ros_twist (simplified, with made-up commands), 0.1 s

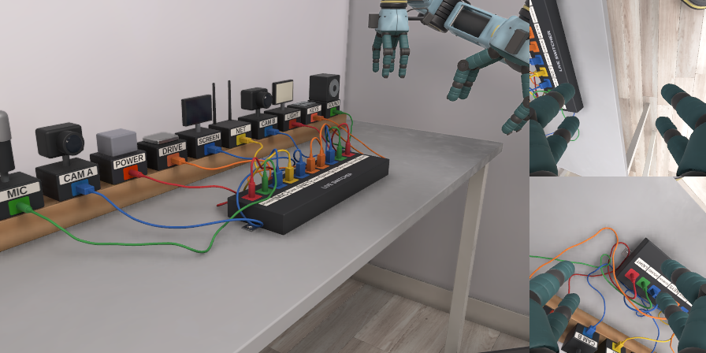R 391 -291 236, -1 -1 -100, 16 99 -1, 80, tips 18 -48 131, 19 48 131, -19 48 131, -19 -48 131. L 416 133 227, 25 -29 -92, -52 76 -38, 80, tips 19 48 131, 19 -48 131, -19 -48 131, -19 48 131. Base. Camera 887 817 369, -17 -93 -32, -98 18 0

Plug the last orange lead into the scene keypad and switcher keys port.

right_twist: {linear: {x: -0.050, y: 0.090, z: 0.028}, angular: {x: 0.00, y: -0.01, z: 0.31}}
right_gripper: {position: 0.080}
right_thumb: {thumb_x: 0.000, thumb_y: 0.000, thumb_z: 0.000}
right_index: {index_x: 0.000, index_y: 0.000, index_z: 0.000}
right_middle: {middle_x: 0.000, middle_y: 0.000, middle_z: 0.000}
right_ring: {ring_x: 0.000, ring_y: 0.000, ring_z: 0.000}
left_twist: {linear: {x: -0.094, y: 0.187, z: 0.040}, angular: {x: 0.66, y: 0.38, z: -1.16}}
left_gripper: {position: 0.080}
left_thumb: {thumb_x: 0.000, thumb_y: 0.000, thumb_z: 0.000}
left_index: {index_x: 0.000, index_y: 0.000, index_z: 0.000}
left_middle: {middle_x: 0.000, middle_y: 0.000, middle_z: 0.000}
left_ring: {ring_x: 0.000, ring_y: 0.000, ring_z: 0.000}
cmd_vel: {linear: {x: 0.000, y: 0.000}, angular: {z: 0.00}}
